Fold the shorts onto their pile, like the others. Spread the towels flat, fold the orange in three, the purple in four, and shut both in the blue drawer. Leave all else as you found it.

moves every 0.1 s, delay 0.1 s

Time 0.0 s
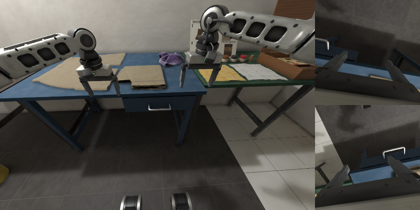C542 R543561347500600500400500495110e596516299 L444573347500600500400500495110e402528289 E497543

hold
E509498
E532493
E565486
E598478
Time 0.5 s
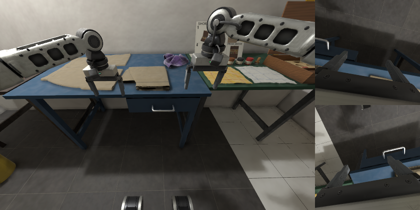C541 R556562342500600500400500506110e603517288 L457574352500600500400500506110e409529300 E504541

E624473
E638470
E637470
E623473
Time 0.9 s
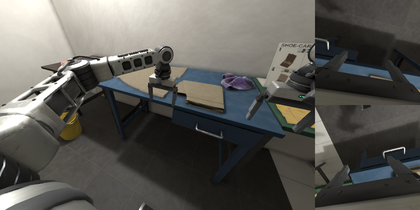C534 R606564297500600500418500558110e618519226 L528576357500600500418500558110e459531338 E535534

E595479
E559487
hold
hold
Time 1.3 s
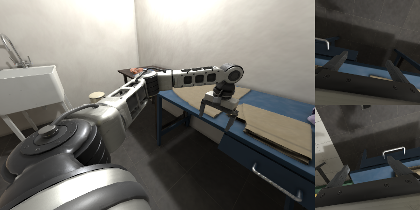C530 R623566259500600500441500581110e611520189 L568578342500600500441500581110e497533346 E554530

hold
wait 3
E499500
E485508
E459524
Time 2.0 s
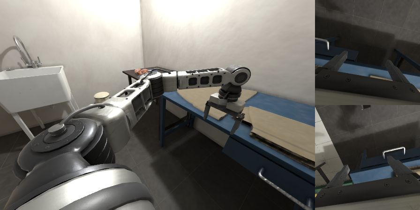C530 R623566259500600500441500581110e611520189 L568578342500600500441500581110e497533346 E554530

E424544
E393563
E371575
E363580
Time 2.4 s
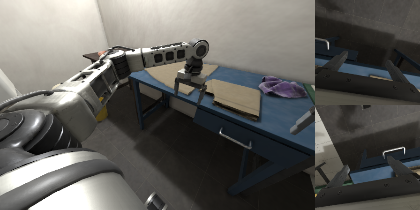C541 R607562296500600500419500559110e618517226 L529574358500600500419500559110e460529339 E536541

E371575
E392563
E426543
hold
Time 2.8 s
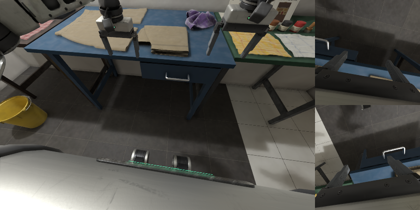C558 R559556344500600500400500509110e604511289 L461568358500600500400500509110e411523306 E505559

hold
hold
hold
hold
hold
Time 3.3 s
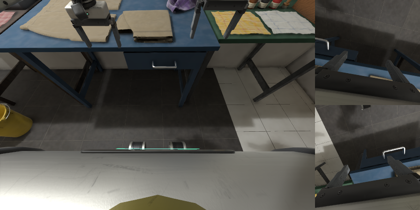C562 R549556350500600500400500500110e599510299 L449568354500600500400500500110e405523298 E500562

hold
R500498500 L500498500
R500494500e500494500 L500494500e500494500
R500487500e500487500 L500487500e500487500
R500481500e500481500 L500481500e500481500
R500477500e500478500 L500477500e500478500
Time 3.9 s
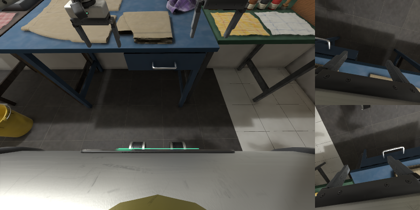C562 R549555350500600500400500500110e599510299 L449567354500600500400500500110e405522298 E500562

R500474500e499476500 L500473500e500476500
R500476500e499478500 L500476500e500478500
R500480500e500481500 L500481500e500481500
R500481500e500481500 L500482500e500481500
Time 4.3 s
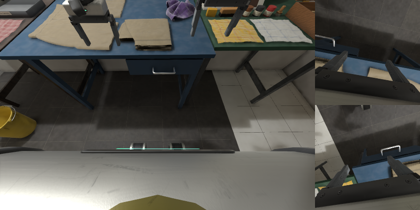C562 R549554350500600500400500500110e599509299 L449565354500600500400500500110e405522299 E500562

R500482500e500481500 L500481500e500481500
R500481500e500481500 L500481500e500481500
R500482500e500481500 L500482500e500482500
R500482500e500482500 L500482500e500482500
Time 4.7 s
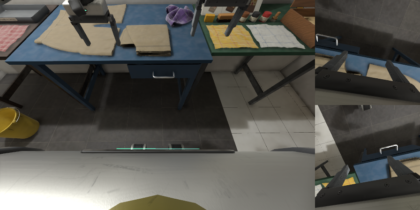C562 R549554349500600500400500500110e599509299 L449565354500600500400500500110e405522298 E500562

R500483500e500483500 L500483500e500482500
R500483500e500483500 L500483500e500483500
R500483500e500483500 L500483500e500484500
R500483500e500483500 L500484500e500483500
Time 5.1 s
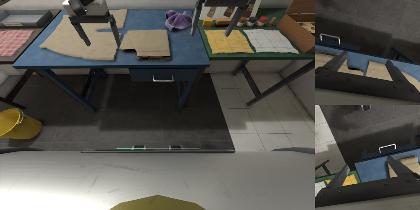C562 R549554349500600500400500500110e599508298 L449565354500600500400500500110e405521298 E500562

R500483500e500483500 L500484500e500483500
R500485500e500484500 L500485500e500484500
R500490500e501486501 L500489500e500486500
R500496500
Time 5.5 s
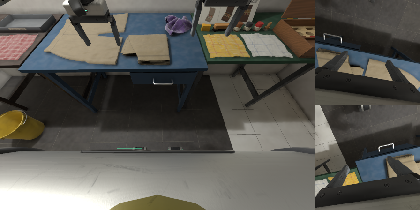C562 R549554349500600500400500500110e599509298 L449566354500600500400500500110e405522298 E500562

hold
hold
hold
hold
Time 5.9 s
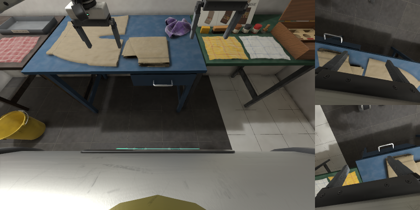C562 R549556349500600500400500500110e599510298 L449568354500600500400500500110e405523298 E500562

E500497
E500480
E500454
E500434
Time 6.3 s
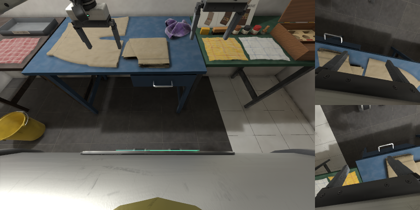C559 R549556349500600500400500500110e599511298 L449568353500600500400500500110e405523298 E500560

E500432
E500452
hold
hold
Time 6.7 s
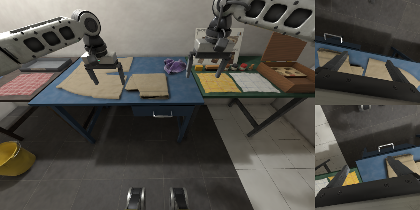C545 R549560346500600500400500500110e599515295 L449572350500600500400500500110e405527294 E500546

hold
hold
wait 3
B500500505
B501500513
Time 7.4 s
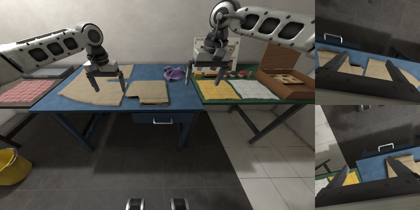C544 R549561345500600500400500500110e599516295 L449573350500600500400500500110e404528294 E500544

B502500523
R499500501 L499500500 B503500533
B504500542
B504500549
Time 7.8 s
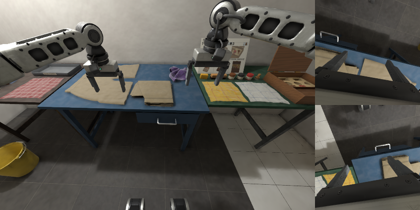C544 R548561345500600500400500500110e597516296 L449573350500600500400500500110e403528292 E500544

R499500500 L499500500 B505500556
B506501563
B506501570
B506500574
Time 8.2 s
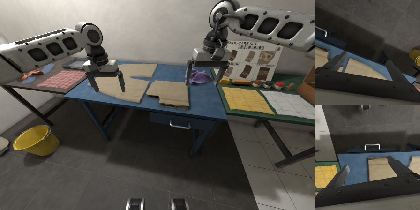C544 R548561345500600500400500500110e596516298 L449573350500600500400500500110e402528291 E500544

R499499500 L499500499 B506500578
B507500580
B507501581
L500500500 B507501581
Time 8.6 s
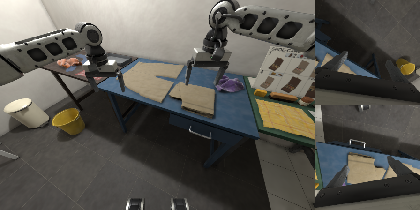C544 R548561345500600500400500500110e596516298 L449573349500600500400500500110e402528291 E500544

B507501581
B507500579
B506500575
B506500570
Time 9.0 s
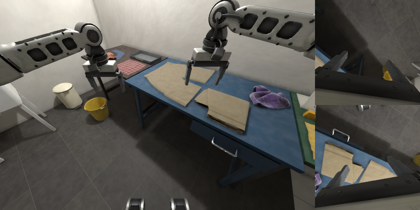C544 R548561345500600500400500500110e596516297 L449573349500600500400500500110e402528291 E500544

B506501565
B505501559
B504500552
R501500499 L501500500 B504500544
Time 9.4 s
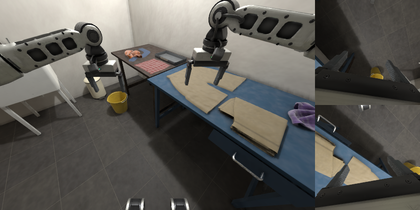C544 R548561345500600500400500500110e597516296 L449573349500600500400500500110e403528292 E500544

B503500535
L501500501 B502500526
B501500516
R502500499 L502499500 B501500507
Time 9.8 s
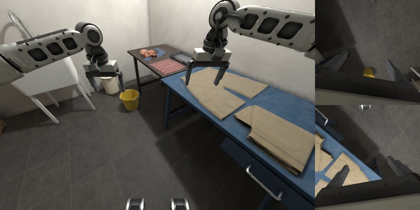C544 R548561345500600500400500500110e598516295 L449573350500600500400500500110e404528294 E500544

B506500501
B517500499
B530500499
L499502502 B542500499
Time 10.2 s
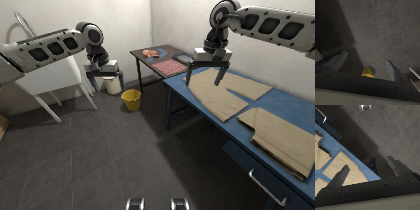C543 R549561345500600500400500500110e599516297 L449573350500600500400500500110e405528297 E500544

B551500499
B558500499
B563500499
B564500499
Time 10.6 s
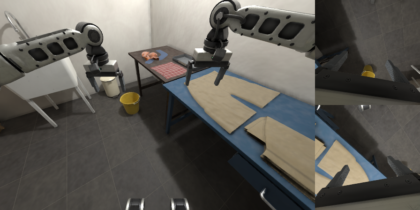C543 R549561345500600500400500500110e599516298 L449573350500600500400500500110e405528298 E500544

B563500499
B559500499
B552500499
B543500499
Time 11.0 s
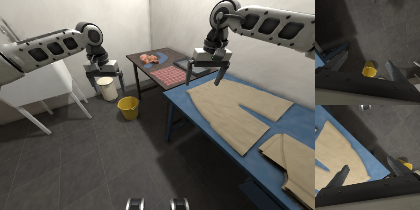C544 R549561345500600500400500500110e599516297 L449573350500600500400500500110e405528296 E500544

B532500499
B519500499
hold
B501500494
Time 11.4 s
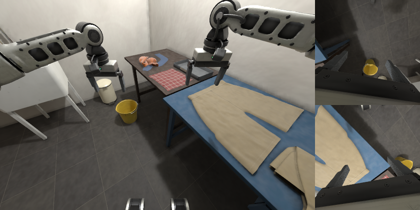C544 R549561345500600500400500500110e599516294 L449573350500600500400500500110e405528293 E500544

B501500485
B502500474
L501501501 B504500464
B505500455
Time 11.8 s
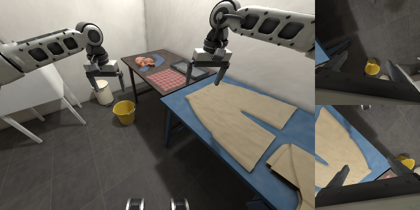C544 R549561345500600500400500500110e600516293 L449573350500600500400500500110e406528296 E500544

R501500500 L501500500 B506499447
L501500501 B506499440
B507500433
R501500499 B507500428
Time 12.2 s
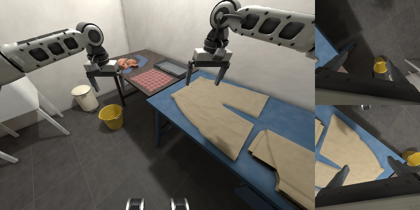C544 R549561345500600500400500500110e599516294 L450573350500600500400500500110e405528294 E500544

L500500500 B507499424
B507499421
B508500419
L500500500 B508500419
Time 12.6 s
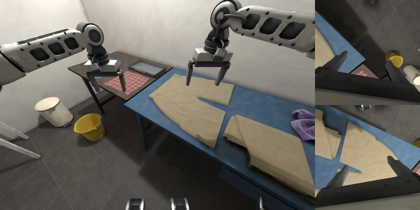C544 R549561345500600500400500500110e601516292 L450573350500600500400500500110e407528298 E500544

B508499421
B507499424
B507500428
B506500433
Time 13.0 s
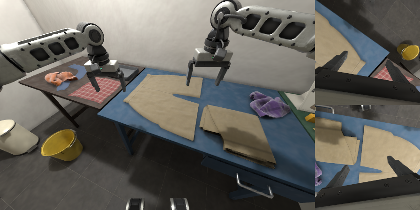C544 R549561345500600500400500500110e601516292 L450573350500600500400500500110e407528297 E500544

B506500440
B505499447
B504499455
R499500500 L499500499 B503500464
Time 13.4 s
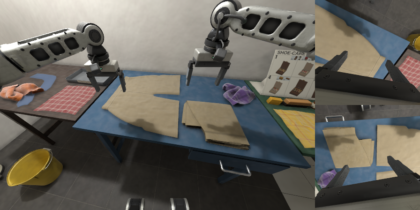C544 R549561345500600500400500500110e600516293 L450573350500600500400500500110e406528296 E500544

B503500474
R498500501 B502500484
R499500501 L499500500
hold
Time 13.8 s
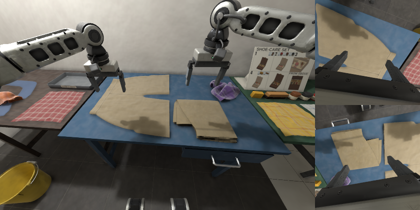C544 R549561345500600500400500500110e599516294 L449573350500600500400500500110e405528294 E500544

hold
hold
hold
E502502
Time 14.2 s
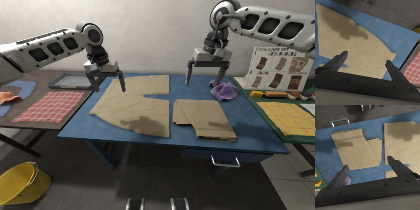C544 R549561345500600500400500500110e599516294 L449573350500600500400500500110e405528294 E500544

E517509
E538519
E550525
E543521
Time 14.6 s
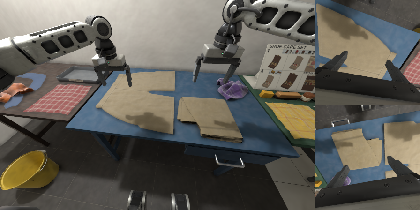C547 R562560340500600500401500512110e606515283 L464572356500600500401500512110e413527306 E507547

hold
hold
hold
hold
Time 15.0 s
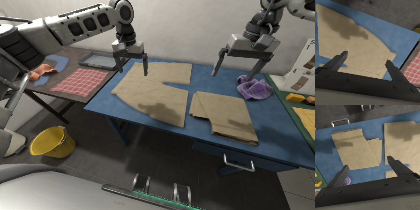C550 R571559335500600500402500521110e610514274 L475571360500600500402500521110e420526314 E512550

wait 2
R497500499500502500500 L498500501500502500500
R495500499500505500493 L496500503500505500493
R491501499500508500500 L493501505500508500500
R488502498500510500494 L491501506500510500494
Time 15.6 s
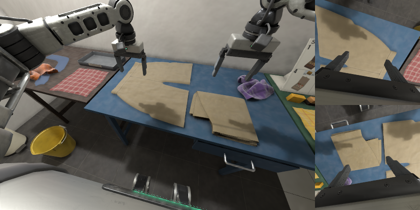C549 R569559334500600500404500527103e609514275 L474571361500600500404500527103e419526314 E512550

R485503497500513500500 L489502507500513500500
R484504497500515500494 L487503507500515500495
R484506497500515500500 L487504508500515500500
R484507497500515500495 L487505508500515500494
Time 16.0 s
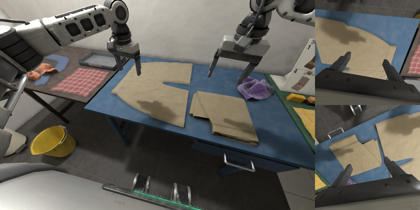C550 R563561333500600500411500547091e607514277 L468572364500600500411500546092e418527313 E512550

R484508497500515500500 L488506508500515500500
R484509497500515500495 L488506508500515500495
R484510498500515500500 L488507507500515500500
R484511498500515500495 L489508507500515500495
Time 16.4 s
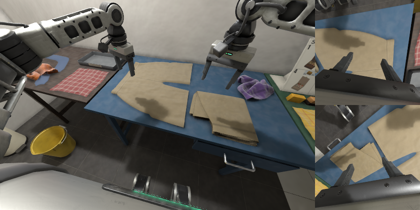C550 R556565332500600500424500565081e605514279 L463575367500600500424500565081e416528313 E512550

R485513497500515501500 L489509507500515500500
R485514497500515501496 L489510507501515500496
R485514498500515500500 L488510507501515500500
R484514498500515500495 L488511507500515500495
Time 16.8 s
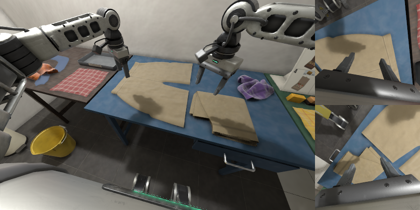C549 R549571331500600500441500581072e602516282 L458579370500600500441500581072e415530312 E512550

R484516498500515500500 L489512507500515500500
R485517498500515500496e492502506 L490512506500515500496e499501499
R485518498500515500500 L489512506500515500500
R485517498500515500496 L489513506500516500497
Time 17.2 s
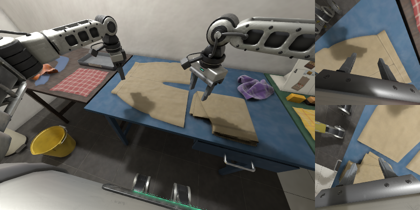C550 R543577330500600500458500591063e599518284 L454584372500600500458501591063e415531312 E512550

R485519498500515500500 L490514506500516501500
R486519498500516500497 L490514506501515500496
R486520498500515500500 L490515506501515500500
R486520498501515500497 L490515506500515500497
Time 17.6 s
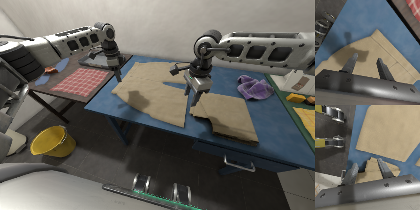C550 R537585329500600500480500598056e595520287 L449590375500600500480500598056e415533312 E512550

R486521498500515500500 L490516506500515500500
R486521499500516501496 L490516506500515500496
R484524499500517501500 L489519506500516500500
R484528499500517500500 L489523506500518500500
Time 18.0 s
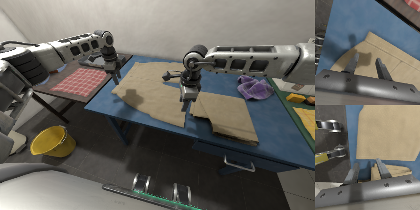C549 R531594328500600500504500600049e591525290 L445597378500600500503500600049e415536312 E512550

R484533498500517500500 L490528506500518500500
R486536499500515500500 L491531505500516500500
R491534500501510500500 L495531503501510500500
R496530500501505500497 L497528501501504500497
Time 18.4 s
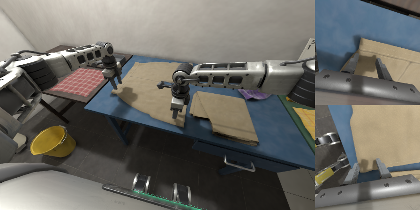C550 R524611328500600500528500596049e584534293 L441611380500600500528500596049e419543312 E512550

R499522499 L499521500
R500516500 L500515500
R500508500 L500508500
hold
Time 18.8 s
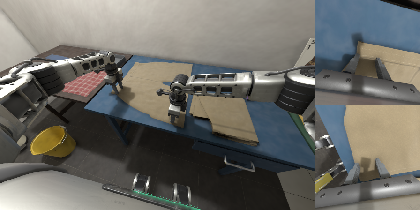C550 R524618328500600500529500596046e582539293 L440618380500600500529500596046e420546312 E512550

hold
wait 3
R500502500 L500502500
R500504500 L500504500
R500504500 L500505500
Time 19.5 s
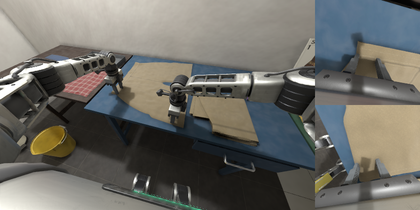C549 R524618328500600500529500596046e582539293 L440618380500600500529500596046e420547313 E512550

R500504500 L500505500
R500506500 L500506500e503500503
R500507500 L500508500e503498503
Le502502501
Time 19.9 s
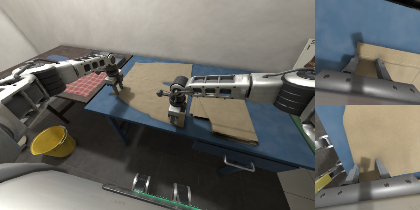C549 R524619328500600501529499596046e582539293 L440619380500600500529500596046e421547313 E512550

hold
hold
hold
R500505500 L500505500
R500502500499500500495 L500503500499500500496
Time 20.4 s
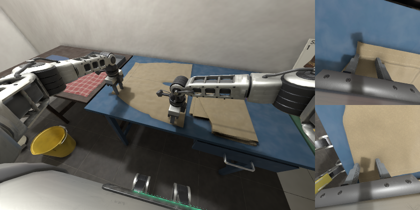C549 R524619328500600501529499596046e582539294 L440619381500600500529500596046e421546314 E512550

hold
L500503500
hold
hold
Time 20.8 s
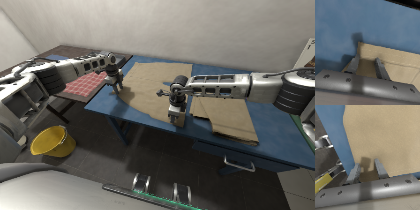C549 R524619328500600500529500596041e582539293 L440619380500600500529500596042e421546313 E512550

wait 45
R500502500500500500495 L500503500500500500494
hold
L500503499
hold
hold
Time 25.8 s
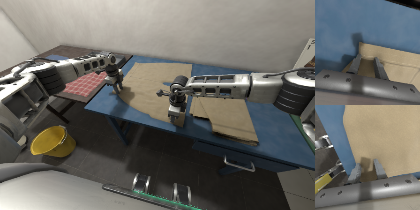C549 R524619328500600500529500596036e582539293 L441618380500600501529499596036e421546313 E512550

R501502500499500500495 L500503499499500500495
hold
hold
R500502499500500500495 L499503499500500500495
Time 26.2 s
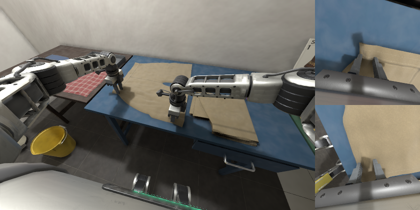C549 R524619328500600500529500596031e582539293 L441618380500600500529500596031e421546313 E512550

hold
R501502499500500499497
R501502499499500499490
R501503499499500500497 L499503499499500500495
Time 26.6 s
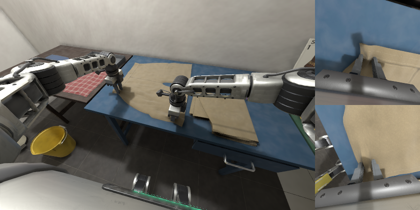C549 R524619328500600501529499596017e582539293 L441618380500600501529499596026e421546313 E512550

hold
hold
R500502500
R500502500500500499495 L499503500500500501494
